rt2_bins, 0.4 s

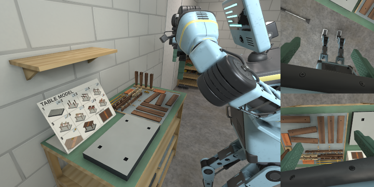R 444 -152 434, 0 0 -100, 0 100 0, 110. L 398 169 439, 0 0 -100, 0 -100 0, 110. Base. Camera 399 796 621, 25 -87 -43, -96 -28 1

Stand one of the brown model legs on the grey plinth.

0 128 128 128 128 128 128 0 128 128 128 128 128 128 0 155 86 179
